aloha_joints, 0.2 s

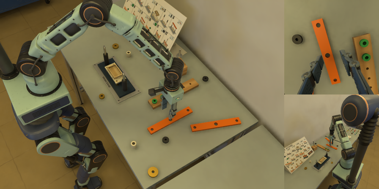R joints 30 44 -10 93 10 45 -45, 452 -324 77, -2 2 -100, 1 100 2, 48. Torso joints 377. Base. Camera 3 -873 1168, 29 51 -81, 86 -51 -1
[0.529, 0.770, -0.178, 1.625, 0.180, 0.785, -0.780, 0.35, 0.377, 0.000, 0.000, 0.000]

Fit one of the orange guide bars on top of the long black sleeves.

[0.551, 0.830, -0.169, 1.582, 0.185, 0.753, -0.796, 0.35, 0.377, 0.000, 0.000, 0.000]
